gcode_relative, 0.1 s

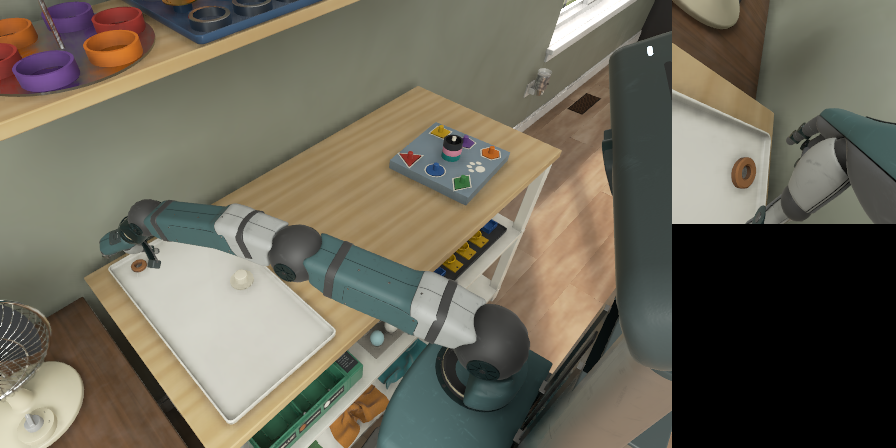R 866 195 64, 33 -32 -89, 70 72 0, 69, tips 15 -10 123, 15 104 124, 6 44 75. Base. Camera 16 422 898, 45 -53 -72, -78 -63 -2

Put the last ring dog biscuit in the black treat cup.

G91 G1 X0.0 Y0.0 Z-2.0 A0.0 B0.0 C0.0 S48.2
M100 (index) 0.0 -3.3 -0.2
